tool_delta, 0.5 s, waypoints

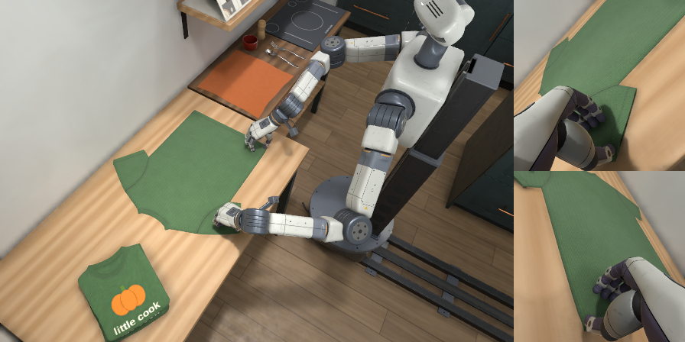R 82 1101 858, -2 100 -1, -97 -2 -26, 32, tips 15 22 125, 21 69 126, 4 69 126, -12 70 122, -28 70 109. L -11 1101 527, -2 100 1, 73 3 -69, 34, tips 14 -21 125, 21 -70 125, 4 -70 125, -12 -70 122, -28 -70 109. Base. Camera 1917, 6 83 56, 100 -7 0

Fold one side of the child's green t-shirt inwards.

R499508504500500500480t501510500i500489500m500489500r500489500l501490500 L499494505500501500481t501490500i500511500m500511500r500510500l500510500 B500500500
